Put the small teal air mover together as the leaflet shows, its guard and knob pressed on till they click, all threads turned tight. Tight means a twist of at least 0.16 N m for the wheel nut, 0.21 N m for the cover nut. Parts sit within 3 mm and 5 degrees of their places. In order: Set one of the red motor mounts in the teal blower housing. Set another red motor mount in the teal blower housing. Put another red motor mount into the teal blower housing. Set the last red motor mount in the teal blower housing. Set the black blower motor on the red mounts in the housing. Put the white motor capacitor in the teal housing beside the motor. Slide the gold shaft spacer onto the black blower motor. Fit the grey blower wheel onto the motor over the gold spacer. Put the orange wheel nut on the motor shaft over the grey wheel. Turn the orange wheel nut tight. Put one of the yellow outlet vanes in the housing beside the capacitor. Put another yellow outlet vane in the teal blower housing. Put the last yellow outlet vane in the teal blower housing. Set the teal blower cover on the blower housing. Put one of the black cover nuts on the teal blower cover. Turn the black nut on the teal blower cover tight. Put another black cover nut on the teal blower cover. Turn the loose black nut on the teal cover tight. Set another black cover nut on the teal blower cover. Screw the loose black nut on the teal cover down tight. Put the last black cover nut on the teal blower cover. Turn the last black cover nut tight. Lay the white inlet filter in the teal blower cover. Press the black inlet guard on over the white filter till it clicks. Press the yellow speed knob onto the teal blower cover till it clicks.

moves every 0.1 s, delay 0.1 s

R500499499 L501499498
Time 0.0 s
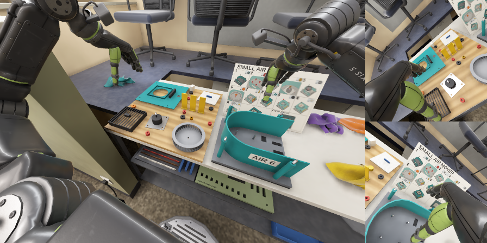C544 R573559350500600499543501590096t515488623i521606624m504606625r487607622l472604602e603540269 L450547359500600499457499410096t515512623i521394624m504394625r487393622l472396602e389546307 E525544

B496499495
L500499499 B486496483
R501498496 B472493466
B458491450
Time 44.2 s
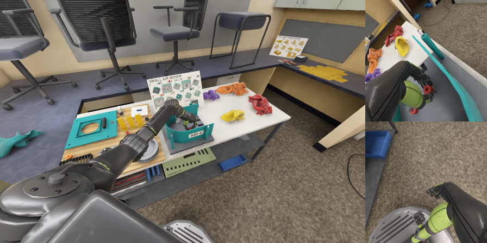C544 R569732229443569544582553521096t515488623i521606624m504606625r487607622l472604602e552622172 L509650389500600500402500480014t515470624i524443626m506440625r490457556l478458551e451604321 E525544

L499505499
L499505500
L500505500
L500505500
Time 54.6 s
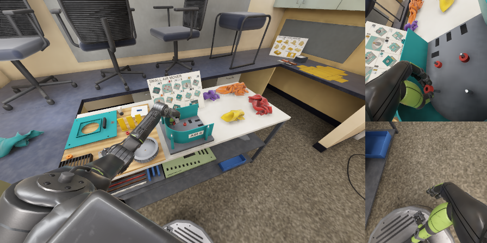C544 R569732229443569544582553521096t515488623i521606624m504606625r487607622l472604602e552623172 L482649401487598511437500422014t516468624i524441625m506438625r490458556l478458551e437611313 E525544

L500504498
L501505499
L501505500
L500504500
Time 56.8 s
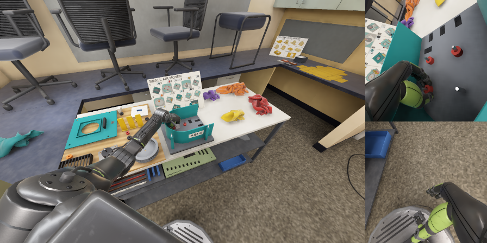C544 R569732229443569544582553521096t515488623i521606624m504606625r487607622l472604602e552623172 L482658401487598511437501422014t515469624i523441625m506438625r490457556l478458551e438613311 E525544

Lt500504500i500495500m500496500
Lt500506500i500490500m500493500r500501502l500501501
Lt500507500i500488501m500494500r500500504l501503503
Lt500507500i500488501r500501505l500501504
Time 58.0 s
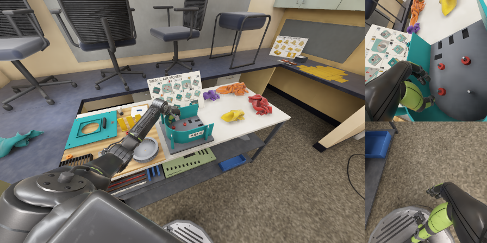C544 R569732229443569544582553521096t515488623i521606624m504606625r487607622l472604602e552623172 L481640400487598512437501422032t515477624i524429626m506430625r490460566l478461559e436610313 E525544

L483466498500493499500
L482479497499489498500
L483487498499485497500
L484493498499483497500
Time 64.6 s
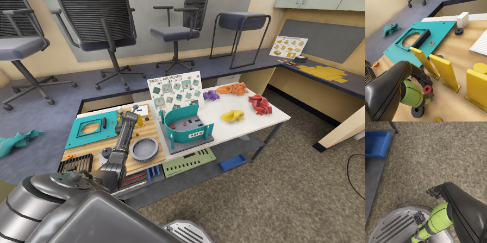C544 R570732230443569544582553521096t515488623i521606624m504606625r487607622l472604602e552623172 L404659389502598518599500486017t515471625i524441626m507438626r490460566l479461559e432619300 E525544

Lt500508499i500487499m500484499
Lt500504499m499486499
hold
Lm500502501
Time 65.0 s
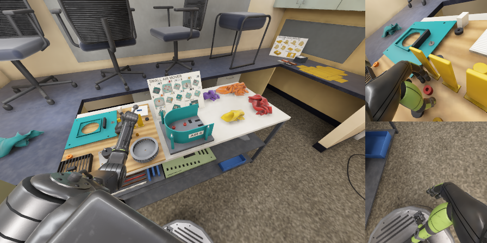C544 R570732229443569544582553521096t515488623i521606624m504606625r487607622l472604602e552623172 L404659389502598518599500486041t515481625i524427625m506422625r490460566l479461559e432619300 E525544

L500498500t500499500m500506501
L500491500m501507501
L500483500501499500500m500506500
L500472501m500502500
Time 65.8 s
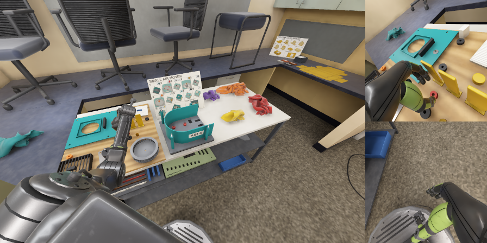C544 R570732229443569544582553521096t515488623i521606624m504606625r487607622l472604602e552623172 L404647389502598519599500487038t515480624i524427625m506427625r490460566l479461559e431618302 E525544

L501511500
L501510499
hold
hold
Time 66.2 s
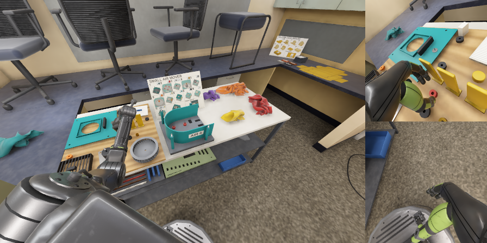C544 R570732229443569544582553521096t515488623i521606624m504606625r487607622l472604602e552623172 L404649389502598518599500486038t515480624i524427625m506427625r490460566l479461559e431618301 E525544

L501508499
L501517499
L501519499
L501515500t500495500i500505500m500505500
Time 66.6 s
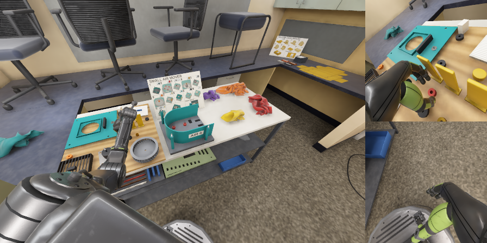C544 R570732229443569544582553521096t515488623i521606624m504606625r487607622l472604602e552623172 L404653388502598518599500486038t515480624i524427625m506427625r490460566l479461559e432619300 E525544

L501511500
L501508500i500505500m500505500
Lt500496500i500505500m500505500
Lt500496500i500505500m500505500
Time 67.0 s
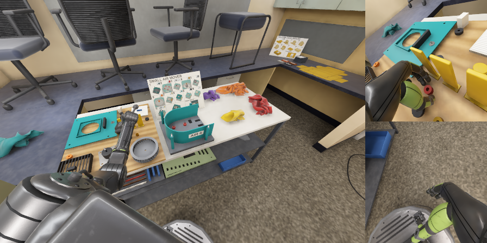C544 R570732229443569544582553521096t515488623i521606624m504606625r487607622l472604602e552623172 L404658388502598518599500486029t515476624i524431625m506431625r490460566l479461559e433620300 E525544

L501500499t500496500i500505500m500505500
Lt500496500i500505500m500505500
Lt499496500i500505500m500505500
Lt499496500i500505500m500505500
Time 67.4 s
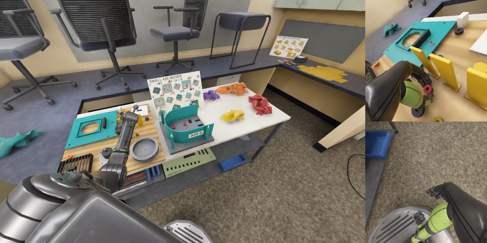C544 R570732230443569544582553521096t515488623i521606624m504606625r487607622l472604602e552623172 L404659388502598518599500486019t516471624i524437625m506437625r490460566l479461559e432620300 E525544

Lt499500500i500505500m500500499
Li500505500m500499500
Lt500497499i499501499m500502499
Lt501491498i499502499m500504499r500500499
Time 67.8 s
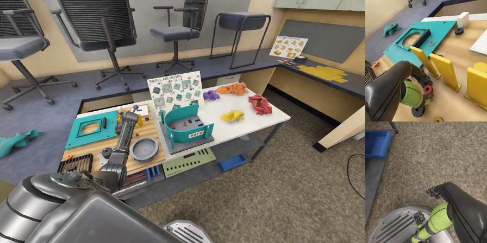C544 R570732230443569544582553521096t515488623i521606624m504606625r487607622l472604602e552623172 L404659388502598518599500486016t515471625i524442626m506438625r490460566l479461559e432620300 E525544

Lt501486496i499503498m500506498r500500497l501499498
Lt501485496i499506498m500507498
Lr500500497l501499497
Lr500500497
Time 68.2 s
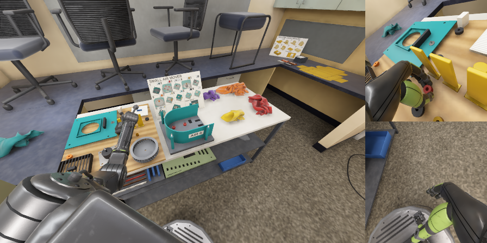C544 R570732230443569544582553521096t515488623i521606624m504606625r487607622l472604602e552623172 L404659388502598518599500486013t515469624i524442625m507439625r490460565l479461558e432620300 E525544

Lr500500497l500500498
L500498501r500500497l500500498
L501491501
L502482500500501500500r500500497l500499498
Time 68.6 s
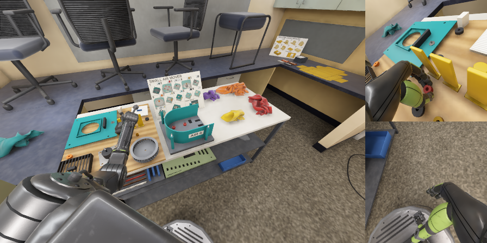C544 R570732230443569544582553521096t515488623i521606624m504606625r487607622l472604602e552623172 L404659388502598518599500486013t515469624i524442625m507439626r490460561l479460555e432620300 E525544

L506478499500506500500
L511479499500511500500e491501494
L516484498500515501500m499508497r500499498l500499498
L518489498500517501500
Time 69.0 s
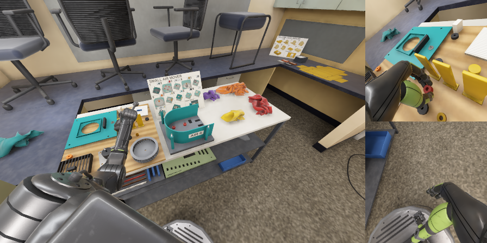C544 R570732229443569544582553521096t515488623i521606624m504606625r487607622l472604602e552623172 L407651388504598517598500478013t515468624i524442625m507439626r490460558l479459553e431620299 E525544

L519491498500518500500
L519491498499518500500r499498499
L519490499500519500500
L519490499500519499500
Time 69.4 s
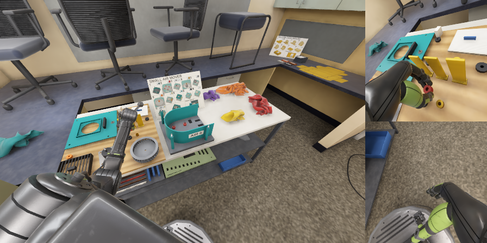C544 R570732229443569544582553521096t515488623i521606624m504606625r487607622l472604602e552623172 L415647387507599515589501454013t515469624i524442625m506439626r490459557l478458552e428621295 E525544

L519490498500518499500
L519491498500518500500
L519491499500518500500
L519491499500518500500
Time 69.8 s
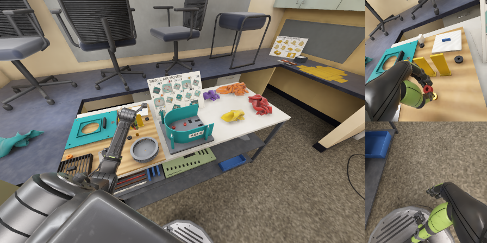C544 R570732230443569544582553521096t515488623i521606624m504606625r487607622l472604602e552623172 L423643387512599513572500431013t515469624i524442625m506439626r490458556l478458551e425621292 E525544

L519491499500518500500
L520491499500518500500
L520490498500518499500
L519491498500518499500
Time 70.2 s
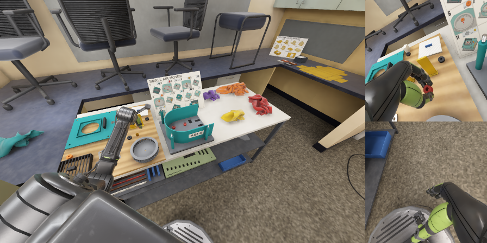C544 R570732230443569544582553521096t515488623i521606624m504606625r487607622l472604602e552623172 L430640387514599509554500416013t515469624i524442625m506439626r490458556l478458551e421620291 E525544

L519491499500518500500
L519491499500518500500
L519490499500518500500
L520490499500519500500
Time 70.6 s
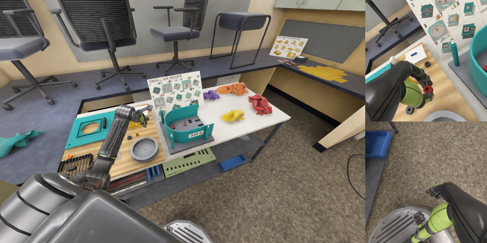C544 R570732230443569544582553521096t515488623i521606624m504606625r487607622l472604602e552623172 L440636386516599505526500404013t515469624i524442625m506439626r490458556l478458551e419618292 E525544

L520490499500519500500
L519491499500518499500
L520491499500518499500
L519490499500518500500
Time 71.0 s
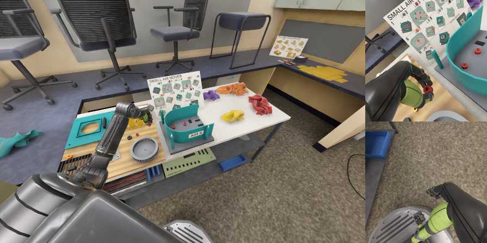C544 R570732230443569544582553521096t515488623i521606624m504606625r487607622l472604602e552623172 L448632385517599500499500400013t515469624i524442625m506439626r490458556l478458551e416616295 E525544

L520490499500518500500
L520491499500518500500
L520491499500518500500
L520490498500518500500
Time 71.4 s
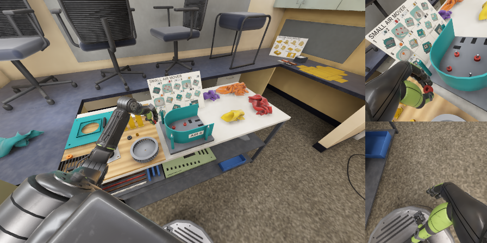C544 R570732229443569544582553521096t515488623i521606624m504606625r487607622l472604602e552623172 L456629385516599495472500404013t515469624i524442625m506439626r490458556l478458551e416612300 E525544

L520491498500518500500
L520491499500518500500
L520490499500518500500
L520490498500518500500
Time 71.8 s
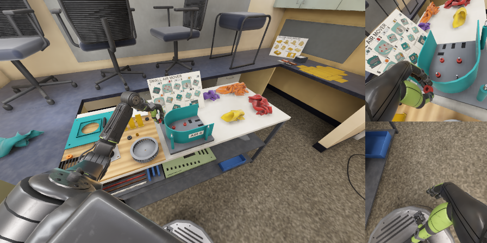C544 R570732229443569544582553521096t515488623i521606624m504606625r487607622l472604602e552623172 L464625384514599491447500415013t515469624i524442625m506439626r490458556l478458551e418609306 E525544

L519491498500518500500
L519492499500519500500
L519493499500518499500
L518494498500518500500
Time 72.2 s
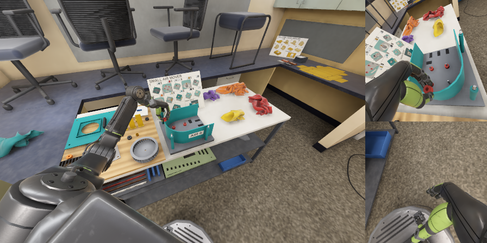C544 R570732229443569544582553521096t515488623i521606624m504606625r487607622l472604602e552623172 L472621383511599487426500433013t515469624i524442625m506439626r490458556l478458551e422605313 E525544

L517496498500518500500
L515497499500518500500
L514499499500518500500
L514501499500518500500
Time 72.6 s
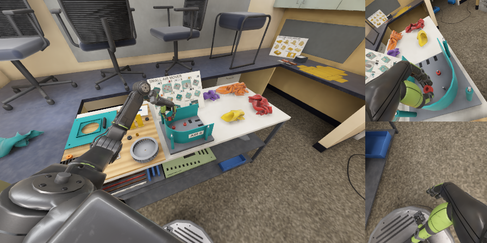C544 R570732229443569544582553521096t515488623i521606624m504606625r487607622l472604602e552623172 L479620383507599484411500455013t515469624i524442625m506439626r490458556l478458551e427601318 E525544

L515506498500516500500
L516512498500514500500
L516527498500508500500
L514541498
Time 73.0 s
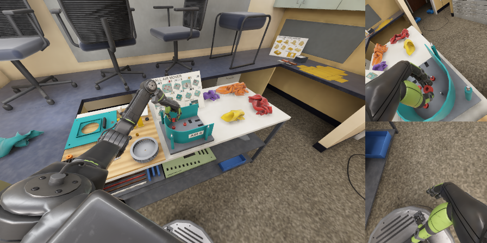C544 R570732229443569544582553521096t515488623i521606624m504606625r487607622l472604602e552623172 L484622382504598483403500475013t515469624i524442625m506439626r490458556l478458551e434598323 E525544

L508547498
L502546499501500500500
L499537499
L499526499
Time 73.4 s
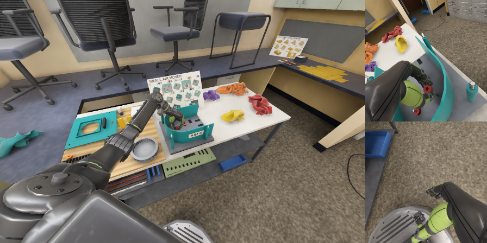C544 R569732229443569544582553521096t515488623i521606624m504606625r487607622l472604602e552622172 L489639382503598482402500480013t515469624i524442625m506439626r490458556l478458551e438603320 E525544

L500512500
hold
hold
hold
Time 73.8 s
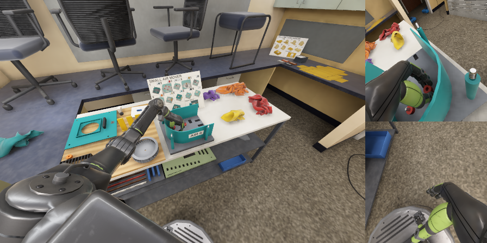C544 R569732229443569544582553521096t515488623i521606624m504606625r487607622l472604602e552623172 L489649382503598483402500480013t515469624i524442625m506439626r490458556l478458551e439605319 E525544

L500499499
Lt500488496m500508496r500499499l500500499
hold
L500499498502500500500
L501499498503500500500
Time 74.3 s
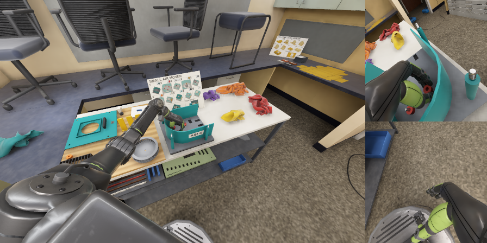C544 R569732229443569544582553521096t515488623i521606624m504606625r487607622l472604602e552623172 L489649382503599483402500480013t515469624i524443625m507440625r490457556l478458551e438605319 E525544

L501499497503500500500
L500500498
L500503499
L500505500
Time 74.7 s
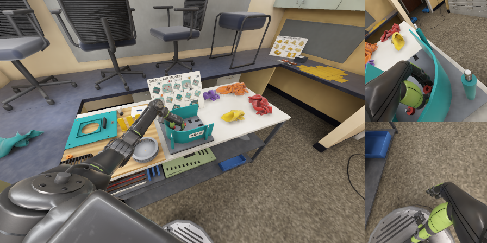C544 R570732229443569544582553521096t515488623i521606624m504606625r487607622l472604602e552623172 L489649381503599487402501480013t515469624i524443625m507440625r490457555l478458551e437607317 E525544

L501505499
L500505499
L500505499
L500505499
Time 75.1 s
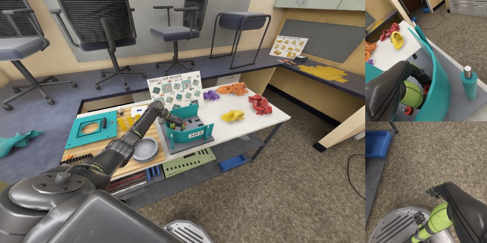C544 R569732229443569544582553521096t515488623i521606624m504606625r487607622l472604602e552623172 L489652381503599487402501480013t515469624i524443625m507440625r490457555l478458551e437607317 E525544

L500505499
L500505500
L500505500
L500505500
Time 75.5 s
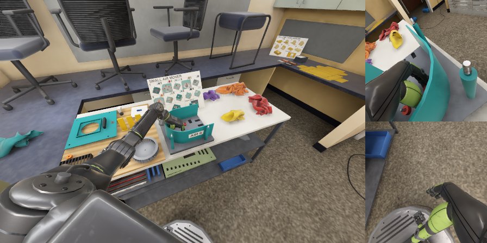C544 R569732229443569544582553521096t515488623i521606624m504606625r487607622l472604602e552623172 L489654381503599487402501480013t515469624i524443625m507440625r490457555l478458551e438607317 E525544

L500505499
L500504499
L500503500
L500502500
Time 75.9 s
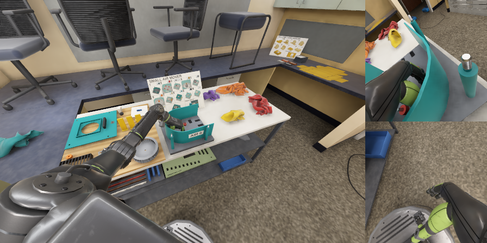C544 R569732229443569544582553521096t515488623i521606624m504606625r487607622l472604602e552623172 L489657381503599487402501480013t515469624i524443625m507440625r490457555l478458551e439608316 E525544

L500502499
L500502499
L500502500t501487497i499504499
L500501500
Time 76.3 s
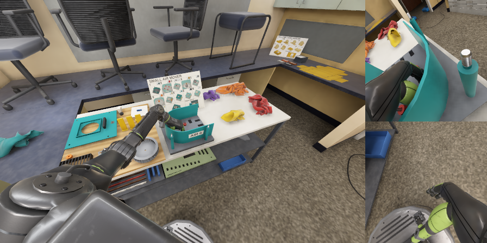C544 R569732229443569544582553521096t515488623i521606624m504606625r487607622l472604602e552623172 L489658381503599487402501480013t515469624i524443625m507440625r490457555l478458551e439608316 E525544

hold
L500499500
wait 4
L500500499
Lt501493498i500503499m499504498
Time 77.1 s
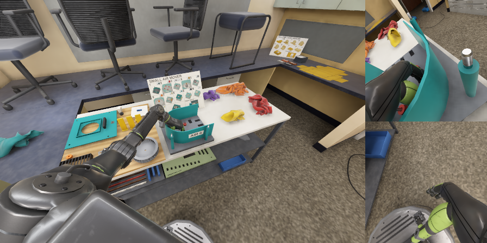C544 R569732229443569544582553521096t515488623i521606624m504606625r487607622l472604602e552623172 L489658381503599487402501480013t515469625i524443625m507440625r490457555l478458551e439608317 E525544

Lt500499500i500501500m500501500
Lt500502500i500498500m500498500
Lt500504500i500496500m501496500
Lt500509500i501487500m500491500r500501502l500501501
Li500488500m500490500r500501504l500501504
Lt500504500i499492500m499490501r500502507l501502506
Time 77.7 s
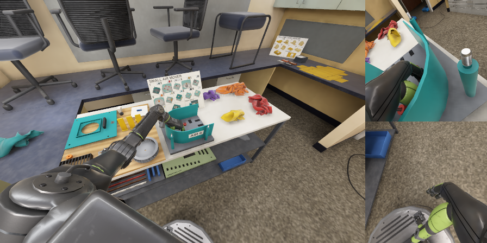C544 R569732229443569544582553521096t515488623i521606624m504606625r487607622l472604602e552623172 L489658381503599487402501480019t515472625i524440625m507437625r490457555l478458551e439608316 E525544

Li499498500m499493501r500500505l501500504
Lt500498500r500500502l501500502
Lr500500502l500500502
L500495500
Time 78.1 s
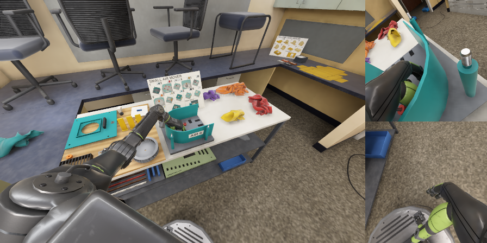C544 R570732229443569544582553521096t515488623i521606624m504606625r487607622l472604602e552623172 L489658381503599487402501480034t515478625i524430626m506427625r490458562l478460556e439608316 E525544

L500486500r500500502
L500473500m500503500r500500502l500500502
L500460499m500504500
L500450499l501500501
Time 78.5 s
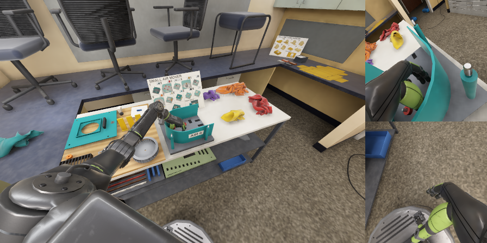C544 R569732229443569544582553521096t515488623i521606624m504606625r487607622l472604602e552622172 L489653381503599487402501480033t515476625i524430626m506426626r490459564l478460558e438607317 E525544

L499446499m500502500r500501501l501501501
L494446497
L487448494r500501501
L476455491500499500500t500510500i500490500m501490500
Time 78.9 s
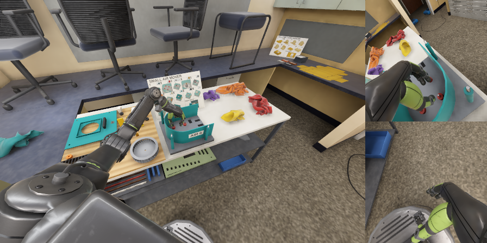C544 R569732229443569544582553521096t515488623i521606624m504606625r487607622l472604602e552623172 L487628380503599487402501480031t515476625i524430626m506430626r490460566l479461560e434602320 E525544

L465467487501496500500t500521500i500478500m501479500
L456481484501494501500i500480500
L451494482501494501500
L449503482501494501500t500505499
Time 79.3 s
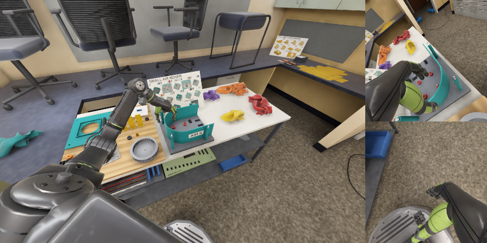C544 R570732229443569544582553521096t515488623i521606624m504606625r487607622l472604602e552623172 L472616375503599490403500474069t515495625i524410626m507411626r490460566l479461560e422600317 E525544

L449509482501494501500
L450511482502495501500
L451512482502495501500e472505465
L451512482501495501500e478506466
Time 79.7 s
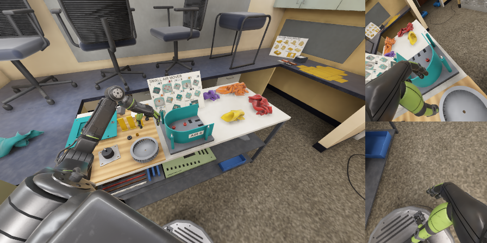C544 R570732229443569544582553521096t515488623i521606624m504606625r487607622l472604602e552623172 L450620367503600493406500466074t515498624i524409626m507409626r490460566l479461560e406602303 E525544

L451512482501495501500
L451512482501495501500
L451512482501495501500
L451512483501494502500
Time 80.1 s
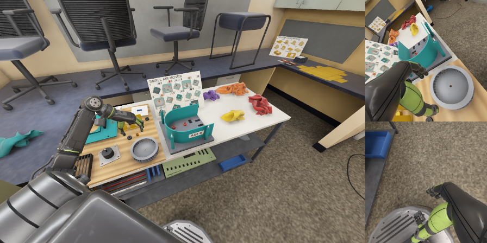C544 R570732230443569544582553521096t515488623i521606624m504606625r487607622l472604602e552623172 L429625360503600496409501459074t515498624i524409626m507409626r490460566l479461560e397604289 E525544

L451513483501494502500
L451513482501495502500
L451513482501495501500
L453514483501495501500
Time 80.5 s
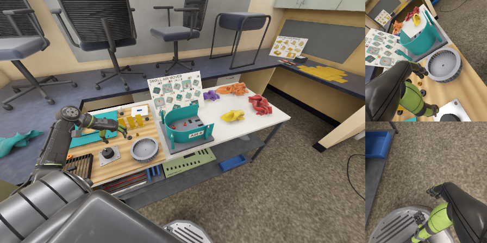C544 R570732230443569544582553521096t515488623i521606624m504606625r487607622l472604602e552623172 L407630352501600499412500452074t515498624i524409626m507409626r490460566l479461560e393605276 E525544

L458517485501495502500
L469521489501496502500
L486522495
L497518499
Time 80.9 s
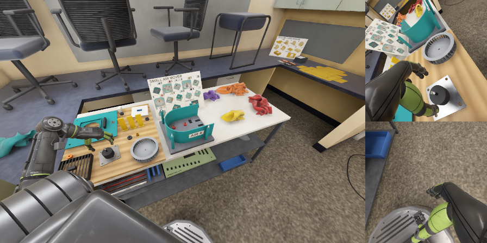C544 R570732230443569544582553521096t515488623i521606624m504606625r487607622l472604602e553623172 L391638347500600501416501446074t515498624i524409626m507409626r490460566l479461560e392606269 E525544

L501509500
hold
hold
L502511502499501500500
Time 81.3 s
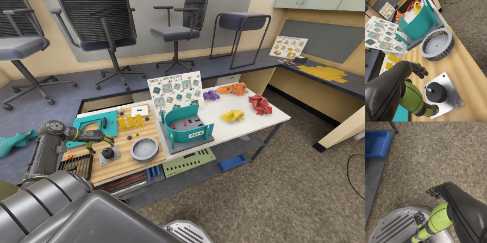C544 R570732230443569544582553521096t515488623i521606624m504606625r487607622l472604602e552623172 L391642347500600501416500446074t515498624i524409626m507409626r490460566l479461560e393607268 E525544

L503522504499503500500
L503525504
L502522503t500493500i500504500m499505500
L502517501
